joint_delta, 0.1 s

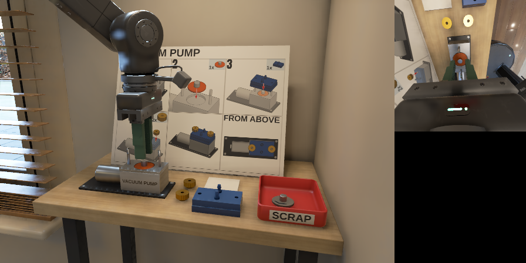R joints 1 40 87 0 52 52, 555 -73 85, 0 0 -100, -80 -60 0, 24. Torso joints 428. Camera 276 -573 273, 62 74 -26, 76 -64 0

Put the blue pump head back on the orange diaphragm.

R513484475500542487540
